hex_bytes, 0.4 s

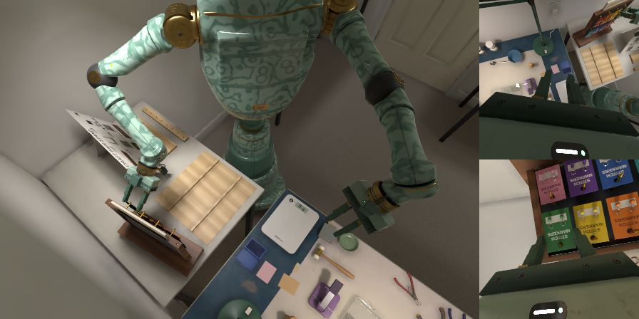R -385 940 367, -42 58 -70, 86 1 -51, 55. L 232 673 204, -55 81 -20, -35 0 94, 30. Base. Camera 1156, 0 87 50, 100 0 0

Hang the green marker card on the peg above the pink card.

8077F880280080080072C800800800800800800BB2800800800
